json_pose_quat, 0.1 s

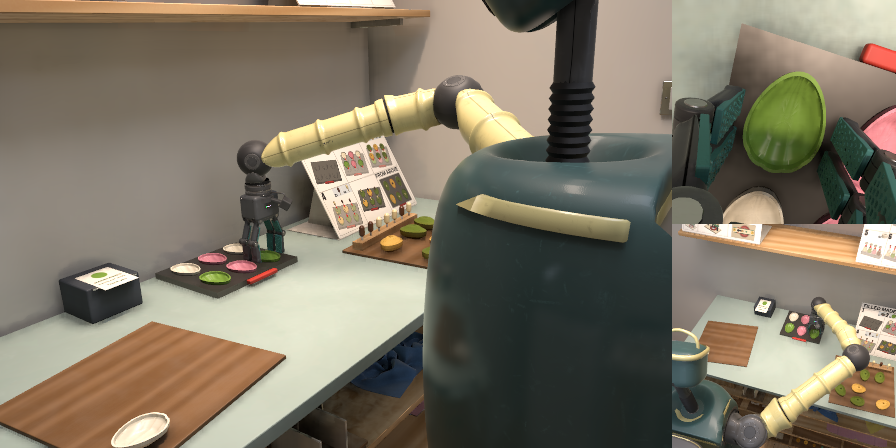R 841 -361 34, 0 0 -100, 5 100 0, 70. Base. Camera -108 654 514, 56 -78 -29, -82 -57 -5
{"arm": {"position": [0.841, -0.361, 0.034], "rotation": [0.001, -0.024, -1.000, 0.002], "gripper": 0.070}, "base": [0.000, 0.000, 0.000]}

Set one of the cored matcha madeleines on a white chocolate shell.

{"arm": {"position": [0.841, -0.360, 0.038]}}
